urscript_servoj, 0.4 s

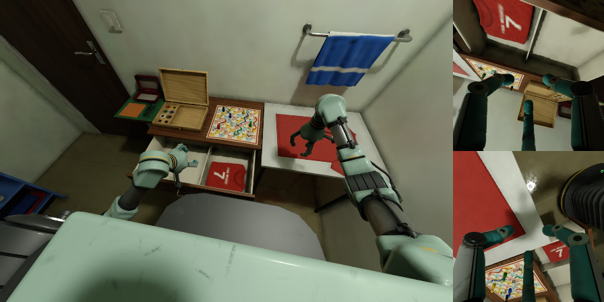R joints 48 23 -31 76 96 -142 -46, 570 -262 336, 0 0 -100, -57 82 0, 55, tips 0 -36 146, 31 18 147, -31 18 147. L joints 0 29 -14 139 53 -113 25, 414 247 340, 60 -4 -80, -57 68 -46, 56, tips 0 36 147, 31 -18 147, -31 -18 147. Torso joints 467. Base. Head 10 55. Camera 96 13 910, 56 10 -82, 17 -98 0
servoj([0.8384, 0.4089, -0.5418, 1.3310, 1.6711, -2.4788, -0.8092]) # right
rq_move(156) # right
set_thumb([0.000, -0.036, 0.146]) # right
set_index([0.031, 0.018, 0.147]) # right
set_middle([-0.031, 0.018, 0.147]) # right
servoj([-0.0081, 0.5148, -0.2359, 2.4237, 0.9173, -1.9782, 0.4309]) # left
rq_move(155) # left
set_thumb([0.000, 0.036, 0.147]) # left
set_index([0.031, -0.018, 0.147]) # left
set_middle([-0.031, -0.018, 0.147]) # left
set_torso([0.467])
set_base([0.000, 0.000, 0.0000])
set_head([0.1742, 0.9601])

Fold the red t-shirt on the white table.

servoj([0.8603, 0.3979, -0.5344, 1.3052, 1.6612, -2.4789, -0.9549]) # right
rq_move(155) # right
set_thumb([0.000, -0.036, 0.147]) # right
servoj([0.1989, 0.5691, -0.3237, 2.3113, 1.1977, -2.1075, 0.3392]) # left
set_base([0.000, 0.000, 0.0003])
